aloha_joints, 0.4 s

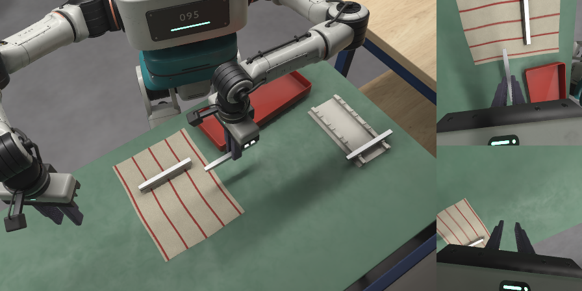R joints 112 46 -99 68 -78 102 -140, 542 -358 996, 0 0 -100, -31 -95 0, 32. L joints 103 16 -89 88 103 -95 1, 449 29 942, -1 1 -100, -95 -31 1, 11. Torso joints 277. Camera 922 -88 1763, -52 9 -85, 24 97 -5
[1.802, 0.279, -1.557, 1.539, 1.801, -1.663, 0.018, 0.09, 1.961, 0.800, -1.727, 1.185, -1.365, 1.789, -2.439, 0.25, 0.277]

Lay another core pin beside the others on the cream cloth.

[1.803, -0.094, -1.559, 1.176, 1.795, -1.648, 0.026, 0.00, 1.960, 0.801, -1.727, 1.186, -1.364, 1.788, -2.439, 0.25, 0.277]
